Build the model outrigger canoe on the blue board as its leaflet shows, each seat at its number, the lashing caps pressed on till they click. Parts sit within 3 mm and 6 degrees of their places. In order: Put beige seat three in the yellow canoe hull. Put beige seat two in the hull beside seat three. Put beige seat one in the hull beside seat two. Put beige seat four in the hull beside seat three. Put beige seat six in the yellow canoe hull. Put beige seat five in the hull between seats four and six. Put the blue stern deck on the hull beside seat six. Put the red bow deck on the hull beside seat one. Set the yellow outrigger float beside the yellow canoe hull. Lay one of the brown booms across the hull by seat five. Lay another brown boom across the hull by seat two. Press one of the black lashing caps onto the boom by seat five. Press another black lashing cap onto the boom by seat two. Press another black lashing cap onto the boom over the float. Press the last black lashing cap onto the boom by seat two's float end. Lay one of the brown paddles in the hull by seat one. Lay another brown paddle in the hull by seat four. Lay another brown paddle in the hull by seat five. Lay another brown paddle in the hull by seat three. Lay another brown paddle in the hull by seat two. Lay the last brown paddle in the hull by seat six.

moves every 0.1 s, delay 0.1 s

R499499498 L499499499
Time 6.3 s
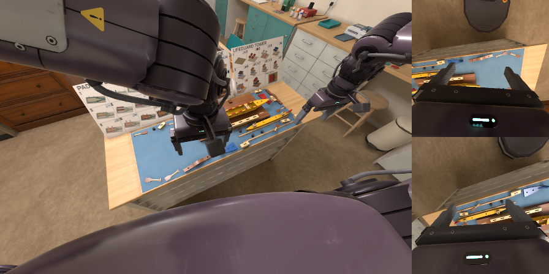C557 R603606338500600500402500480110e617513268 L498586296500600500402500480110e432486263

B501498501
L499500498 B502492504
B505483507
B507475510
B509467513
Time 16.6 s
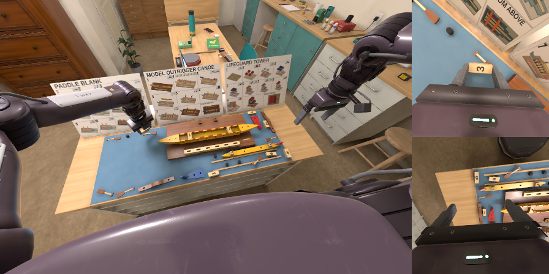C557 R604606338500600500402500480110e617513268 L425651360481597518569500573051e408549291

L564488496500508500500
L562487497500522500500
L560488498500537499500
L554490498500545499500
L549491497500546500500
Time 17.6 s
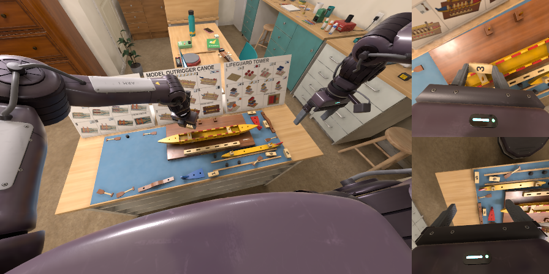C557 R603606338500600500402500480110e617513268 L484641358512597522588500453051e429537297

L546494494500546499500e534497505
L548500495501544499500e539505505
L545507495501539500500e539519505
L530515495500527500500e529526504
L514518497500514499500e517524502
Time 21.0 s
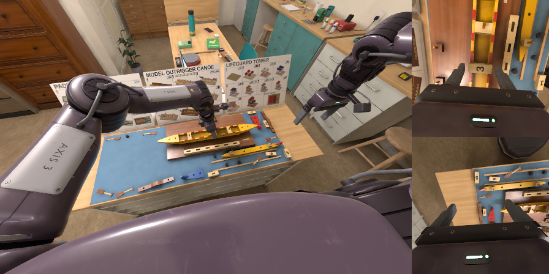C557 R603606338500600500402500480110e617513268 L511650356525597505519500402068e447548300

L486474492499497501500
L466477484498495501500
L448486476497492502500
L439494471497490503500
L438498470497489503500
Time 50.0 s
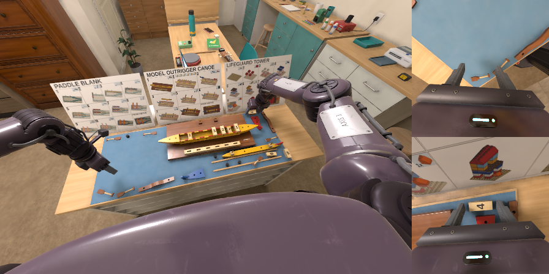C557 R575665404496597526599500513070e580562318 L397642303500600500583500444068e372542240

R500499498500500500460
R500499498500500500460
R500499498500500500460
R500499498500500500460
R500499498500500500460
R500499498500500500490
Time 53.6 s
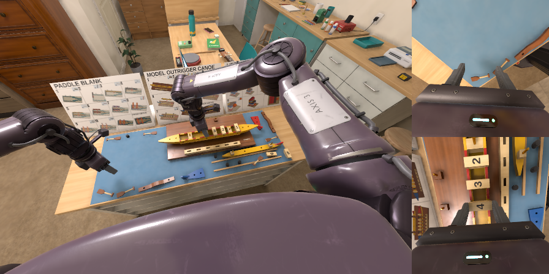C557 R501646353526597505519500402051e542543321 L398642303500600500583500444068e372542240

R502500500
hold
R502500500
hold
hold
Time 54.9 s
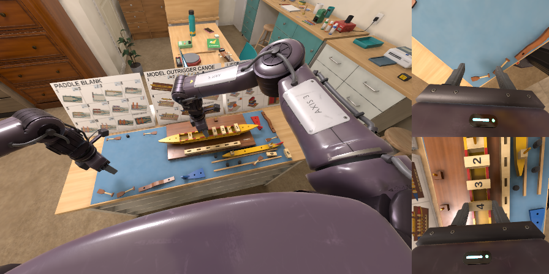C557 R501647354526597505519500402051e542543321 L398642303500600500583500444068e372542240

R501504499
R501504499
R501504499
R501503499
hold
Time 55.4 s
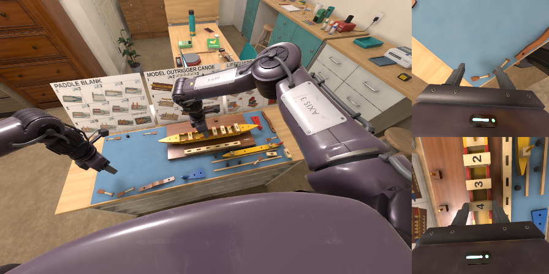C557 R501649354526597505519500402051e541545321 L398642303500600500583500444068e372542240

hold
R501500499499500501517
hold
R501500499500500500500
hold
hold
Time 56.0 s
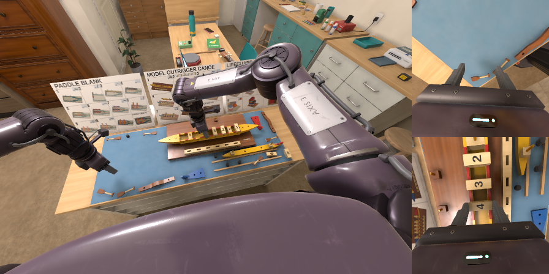C557 R501649354525597505519500402055e541545322 L398642303500600500583500444068e372542240

hold
R505492497500498501500
R511479496499496501500
R527477493497491501500
R548486487495484502500
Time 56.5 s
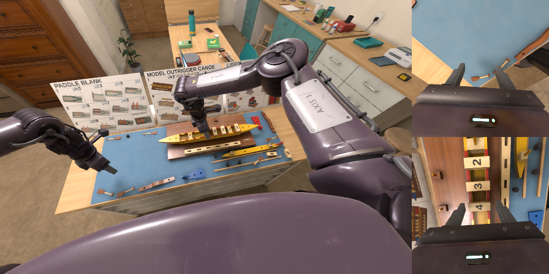C557 R504644353524597505524499403068e549540322 L398642303500600500583500444068e372542240

R562496484494477503500e564483496 L502499499
R565502483493472504500e564486490
R564505482493470505500e567491483
R563506481493468505500e572507476
R562505481494466505500e575521467
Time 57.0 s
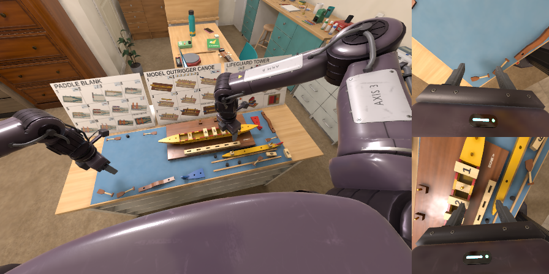C557 R537644345515599503567492426068e587535315 L397642303500600500583500444068e372542240

R564505482495466505500e570521458
R565506482496467505500e561519451
R564507482497468505500e553520446
R561511482497471505500e541520447
R558517484498476504500e530518453
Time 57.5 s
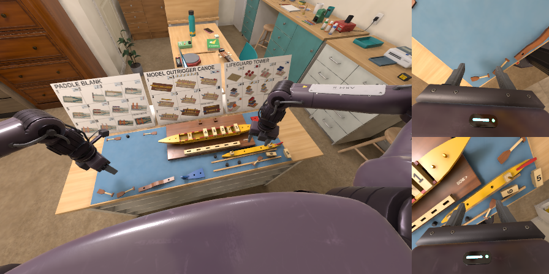C557 R571648335504600501598496480068e619547287 L397643303500600500583500444068e371543240

R545522487499482503500
R526524492500488502500
R510520497500493500500
hold
R499501500
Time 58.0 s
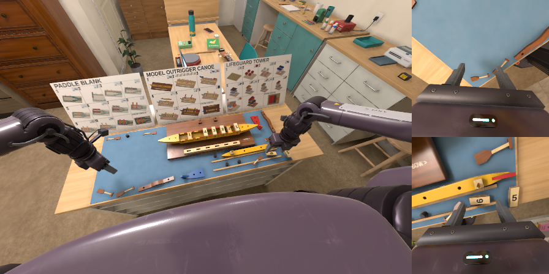C557 R587658331500600500600500505068e623550279 L397641303500600500583500444068e371542241

hold
R500499498
hold
hold
R499499499
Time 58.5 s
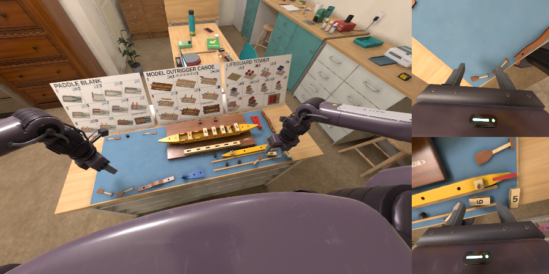C557 R587658331500600500600500505068e624550279 L397641303500600500583500444068e371542240

hold
hold
hold
R500505498500500501496
R499511498
R499513499
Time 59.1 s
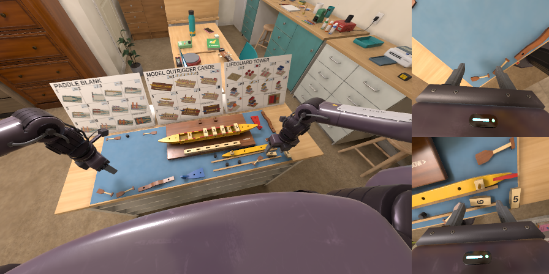C557 R587660330499600500600501505068e623550279 L397641303500600500583500444068e372542241

R500513499
R500510498
R500506498e498504502
R500502499e498504502
hold
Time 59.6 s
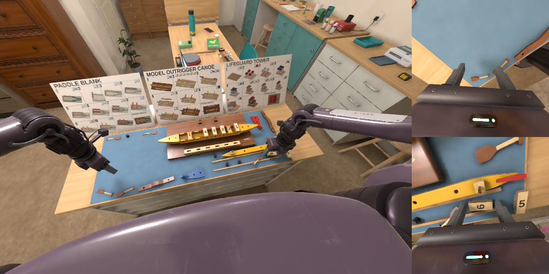C557 R587665330499600500600501505064e622552281 L397641303500600500583500444068e372542240

hold
hold
R500499499501500499460
R500499499500500500460
R500499499500500500460
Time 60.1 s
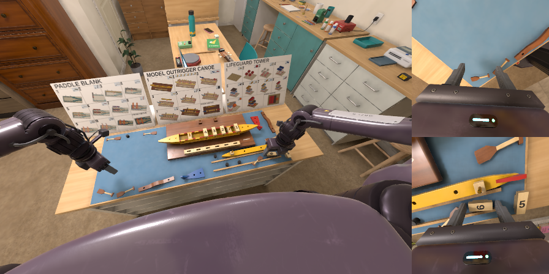C557 R587666330500600500600500505064e622552281 L397642303500600500583500444068e372542241

hold
R500500499500500500460
R499500499500500500490
R500499499500500500490
R500500499500500500490
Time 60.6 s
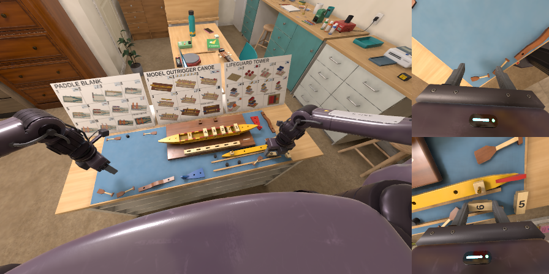C557 R587666331500600500600500505051e622552281 L397642303500600500583500444068e371542241

R500500499
hold
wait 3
R494485500
R484471501
R465470505
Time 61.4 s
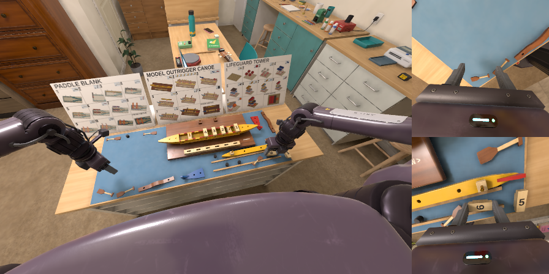C557 R584660331500600500600500505051e623551280 L397642303500600500583500444068e371542241

R447477507
R437482509
R434486509e467496546
R434488509e461495546
R435488509500502501500e457497542
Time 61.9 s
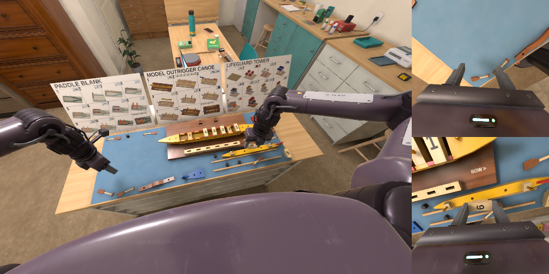C557 R551650336501600500600500505051e608549301 L397642303500600500583500444068e372542240

R435488509500512501500e454500538
R436488508500522500500e450503534
R436488508500531500500e447503530
R435488509500538500500e442494527
R435488509500542500500e437487521
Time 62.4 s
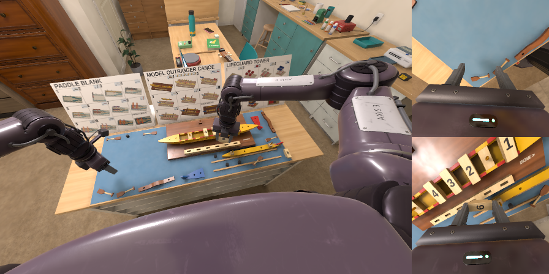C557 R519645340500600499595500468051e587550316 L397642303500600500583500444068e372542240

R435488509501544500500e436485515
R436489509501544500500e433487508
R437490509500542500500e433493502
R441499508500535501500e436500496
R447507507501528501500e441508492
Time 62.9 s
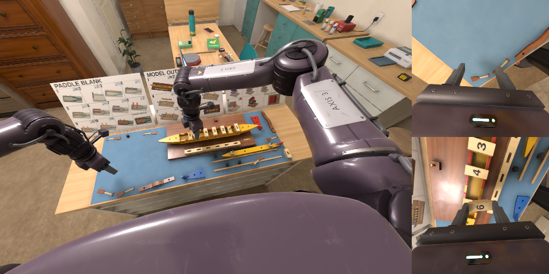C557 R480640346500600499538499407051e545543322 L398642303500600500583500444068e372542240

R466514505501519500500
R486518501500510501500
R499513500
R503504500
R502500499501500500500
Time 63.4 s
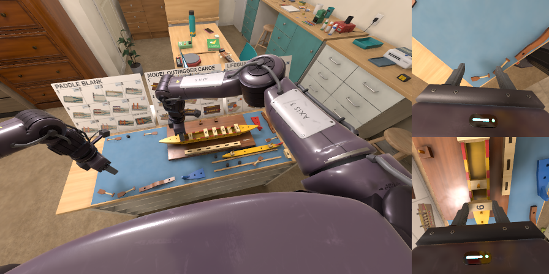C557 R470647348499600500520500402051e534550320 L398643303500600500583500444068e372542240

hold
hold
hold
hold
hold
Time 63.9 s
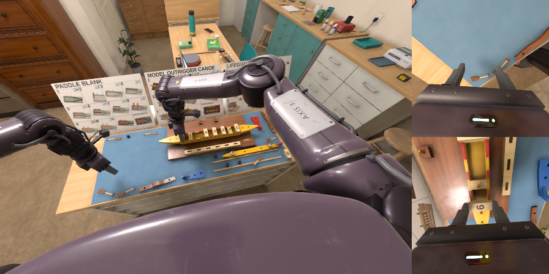C557 R470647348500600500520500402051e534550320 L398643303500600500583500444068e373542240

hold
R502499499
R503499499
hold
hold
hold
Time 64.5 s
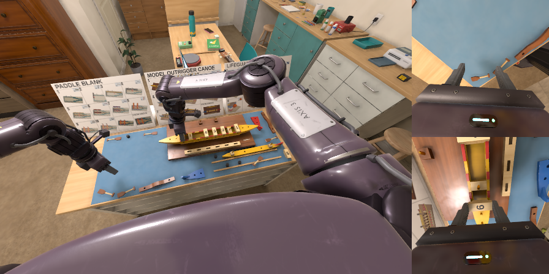C557 R471647348500600500520501402051e535550320 L398643303500600500583500444068e372542240

R501501500
R501503500
R501504499
R502504499500500500500
R502504498
R501504498
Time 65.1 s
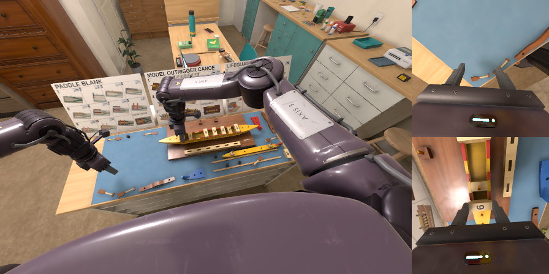C557 R471649348500600500520500402051e534551320 L398643303500600500583500444068e372542240

R501504499
hold
R501501499
hold
hold
R502500499500500500517
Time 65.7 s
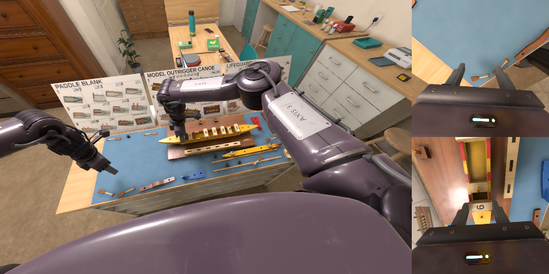C557 R471651348500600501520501402051e533552320 L398643303500600500583500444068e372542241

hold
hold
hold
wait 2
R504492498
R508479497
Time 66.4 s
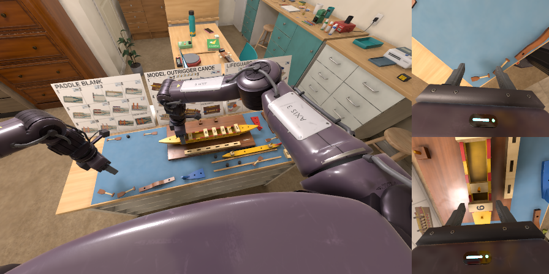C557 R471651348500600500520500402068e534551320 L398643303500600500583500444068e372542240

R523475497
R545483494500501500500
R560493493e556489506
R564498492499501500500
R564502491499501500500
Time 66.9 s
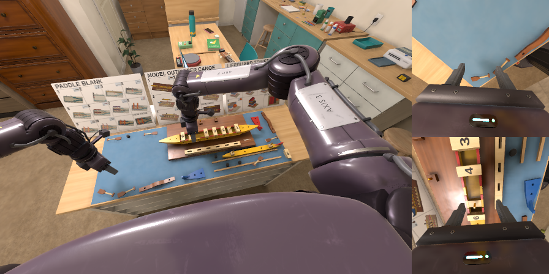C557 R488643346500600501519501402068e553545323 L398643303500600500583500444068e373542240

R563503491
R563503492500501500500
R563503492500502500500e551497482
R563503492e549496478
R563502491499501499500e546499475
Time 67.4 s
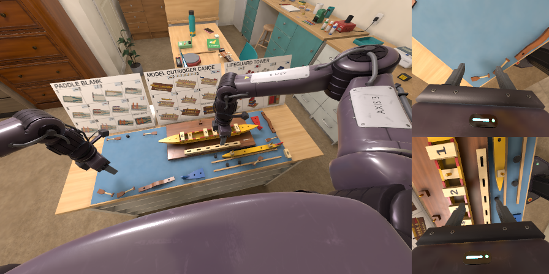C557 R522643342499600501516501401068e585543317 L397642303500600500583500444068e372542240

R563503492e545501471
R563503492500502500500e544503466
R563503492e539503464
R563503492
R562503492500501500500
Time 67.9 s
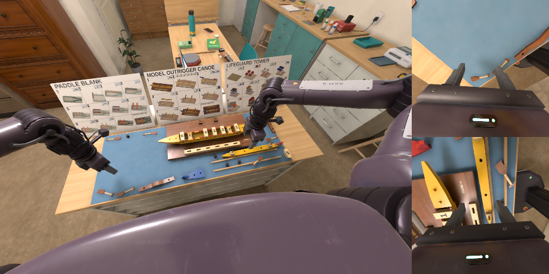C557 R556645338500600500514500401068e610544298 L397642303500600500583500444068e372542240

R562503492500502500500
R562503492500502499500
R562504492
R560508492
R555515492500501500500
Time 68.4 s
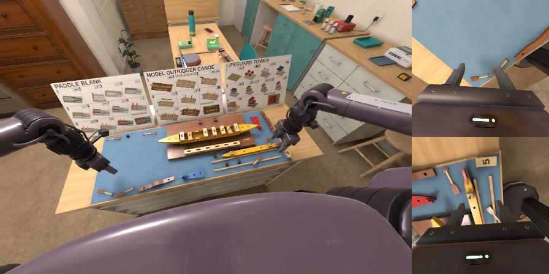C557 R590647334500600500512500401068e625549276 L397642303500600500583500444068e371542241

R542521494
R524523497
R509518498
R502508499
R499501499501500499500
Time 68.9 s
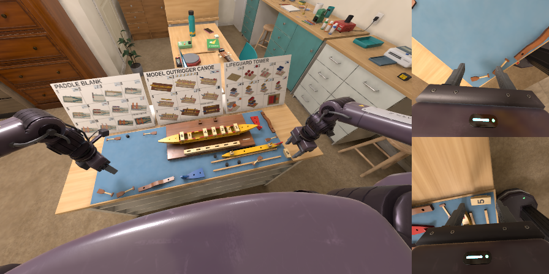C557 R609659332499600499511500401068e626551270 L397642303500600500583500444068e371542241

hold
hold
R499505498500500500496
R499511498
R499512499
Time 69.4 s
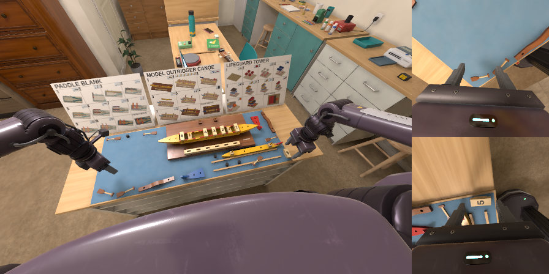C557 R609660332500600500511500401068e626551271 L397642303500600500583500444068e371542241

R500511499
R500509499
R499506499
hold
R500500499
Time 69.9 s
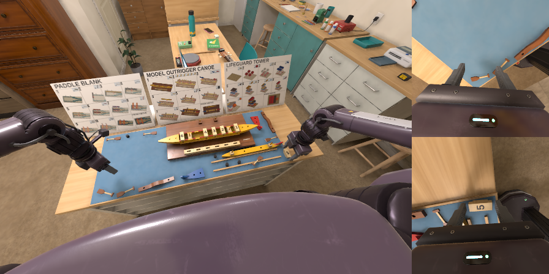C557 R609666331500600500511500401064e625552274 L397642303500600500583500444068e371542241

hold
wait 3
R498499499
hold
hold
hold
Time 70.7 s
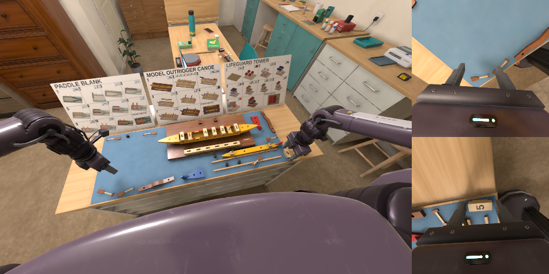C557 R609666332500600500511500401064e625552274 L397642303500600500583500444068e371542241

R500499499500500500460
R500499499500500500460
R499499499500500500460
hold
R500499499500500500460
R500499499500500500490
R500499499500500500490
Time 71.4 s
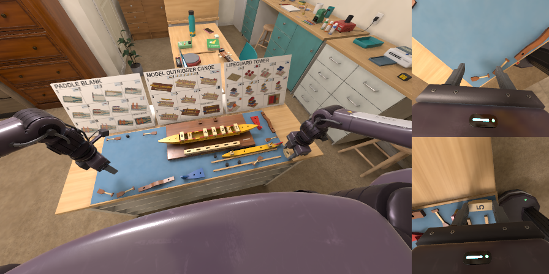C557 R609666332500600500511500401051e625552274 L397642303500600500583500444068e371542241

R500499499500500500490
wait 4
R497484500
R491469501
R475463502
R457465505500499500500
R446472508
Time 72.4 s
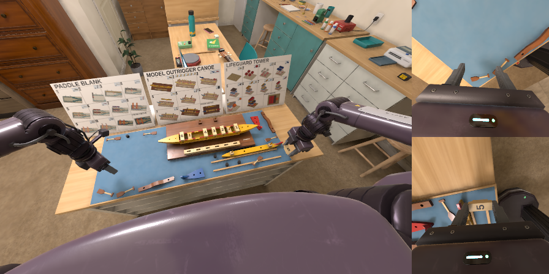C557 R601653333500600500511500401051e626551272 L397642303500600500583500444068e371542241

R440481509499499500500
R438487510499498500500
R438490509
R438492508e472492543
R438493509500499500500e465492545
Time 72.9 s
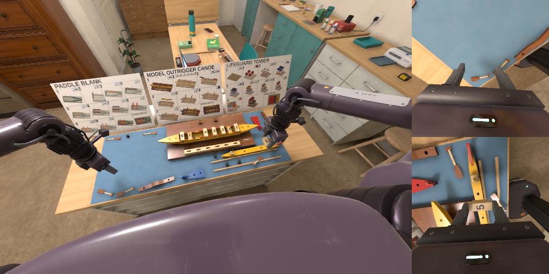C557 R568645338500600500514500401051e615547293 L397642303500600500583500444068e372542240

R438492510500498500500e461493543
R438493510500498501500e457497539
R439493509e454497535
R439492509501499500500
R438492509501498500500
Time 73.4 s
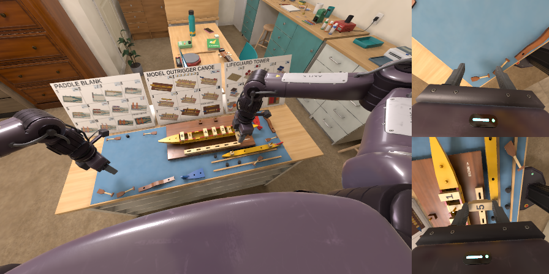C557 R534641344500600500516500401051e592544313 L397642303500600500583500444068e372542240

R438494509e443496524
R439494510500499501500e440496519
R440496510e440492513
R445504508500499501500e440497508
R453511508
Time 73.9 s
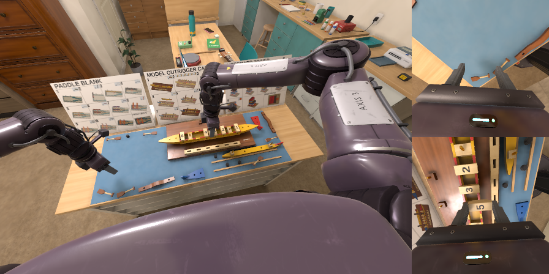C557 R500639350500600500518499402051e560541322 L398642303500600500583500444068e372542240

R471517504501499500500
R489519501
R499512500
hold
hold
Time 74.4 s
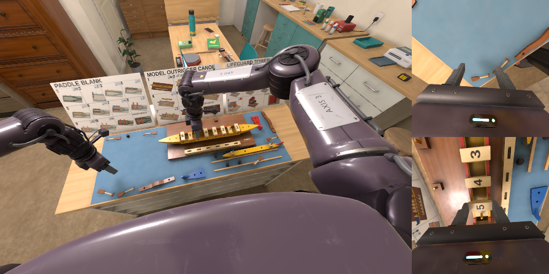C557 R489646351500600500519500402051e551546323 L398642303500600500583500444068e372542240

hold
hold
hold
R503500500
hold
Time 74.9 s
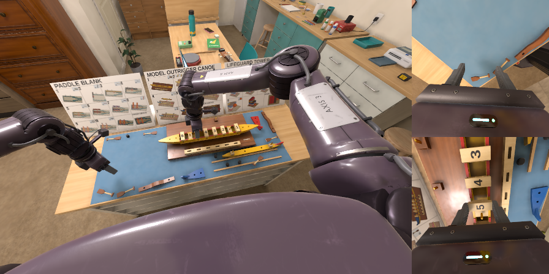C557 R489646352500600500519500402051e551546323 L398642303500600500583500444068e372542240

R503500499
hold
hold
R501499499
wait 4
R501501499
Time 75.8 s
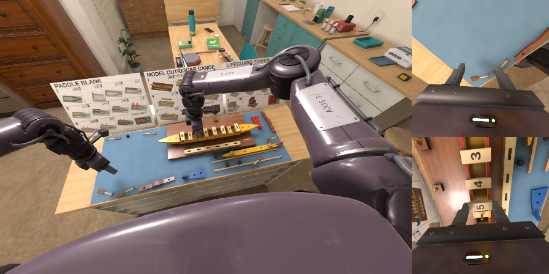C557 R489647352500600500519500402051e551546323 L398642303500600500583500444068e372542240

R501503499
R501504499
R501503499
R502503499
R502504499
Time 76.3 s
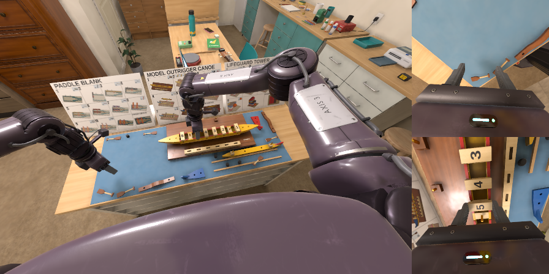C557 R489648352500600500519500402051e551547323 L398642303500600500583500444068e372542240

R501504499
R501503499
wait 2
R501500499500500500517 L501499499500500500460
L501499499500500500460
L501499499500500500460
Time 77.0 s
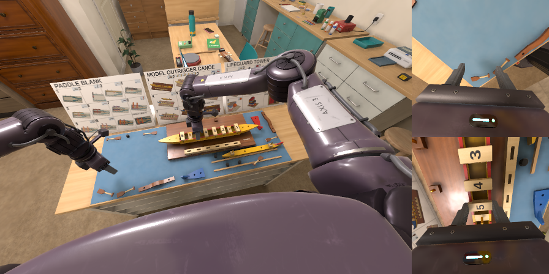C557 R489650352500600500519500402051e550548323 L398642303500600500583500444068e372542240

hold
hold
L501499499500500500471
hold
hold
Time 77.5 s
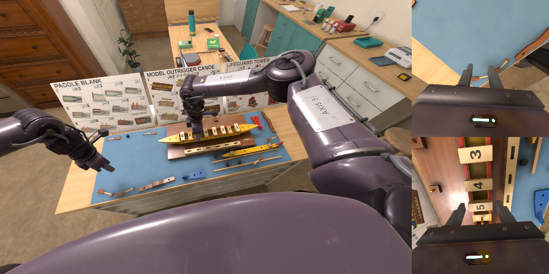C557 R489650352500600500519500402068e550548323 L398642303500600500583500444028e372542240

R502497499 L503498499
R507485498500501501500 L513496499500502501500
R515474496500503501500 L526494498500504501500
R532477494500505500500 L540497497500507500500
R547486492500507500500e541488496 L549502497500510500500
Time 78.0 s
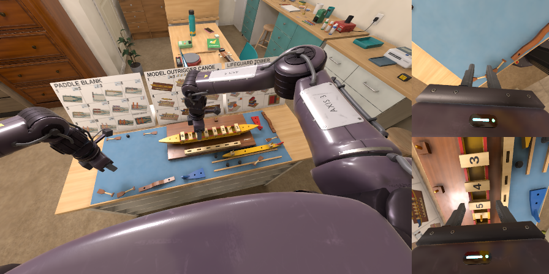C557 R494643351500600500516500401068e560544323 L405641303500600500581500441026e374541244

R553493491500509500500 L553505496500513500500e513495536
R554497491499511500500 L553506496500514500500
R553499491499511500500 L552506497500515500500
R553501490500511500500 L551507496500515499500
R553499490500512500500 L551506496500515499500
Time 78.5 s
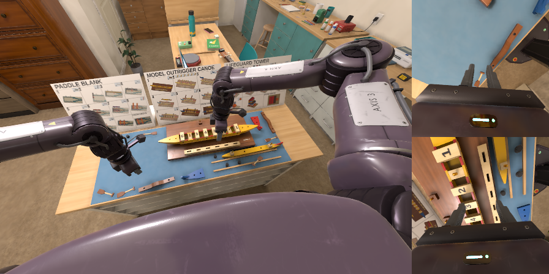C557 R519641347500600500500500400068e581542318 L430644301499600500565500424026e379541260

R553499489500512499500 L552505496500515500500e530502541
R553500490500512499500 L552505496500515500500e536502541
R553500491500511500500 L551506497501514500500e537506537
R553499491500510500500 L550508497500512500500e541508535
R550499490500508500500 L547510496500511499500
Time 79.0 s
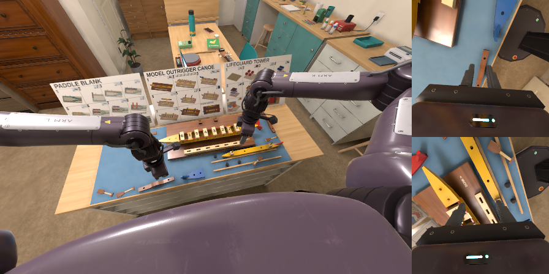C557 R548641342500600500478500403068e605543303 L458647300500600500541500409026e396542282

R541502491499506500500 L534515496500508499500
R530503494499504499500 L519517498500504500500
R514501497500502499500 L507512499
R503500498
L498500499501500499500
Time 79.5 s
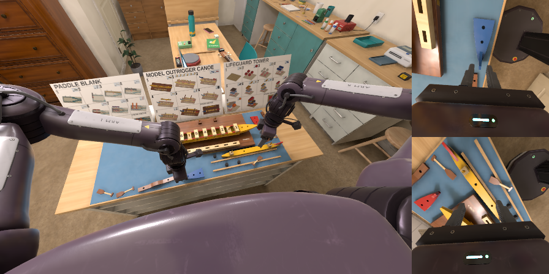C557 R567642339500600500468500405068e616545290 L474655299499600499530500404026e410548292

hold
hold
R500499499
hold
R498498499
